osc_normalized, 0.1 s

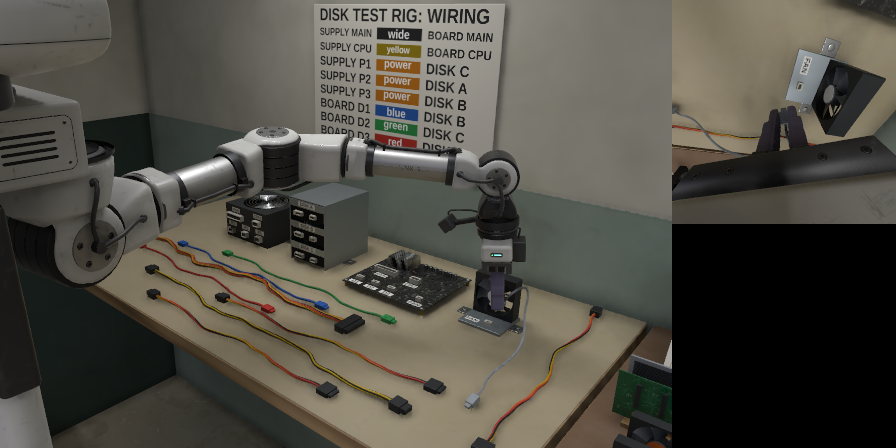R 842 -246 74, 6 -7 -100, 86 50 1, 12. Base. Camera -4 -715 549, 66 67 -34, 71 -70 0

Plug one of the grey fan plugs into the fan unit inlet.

[-0.021, 0.018, 0.004, -0.068, -0.061, 0.170, 1.00, 0.000, 0.000, 0.000]
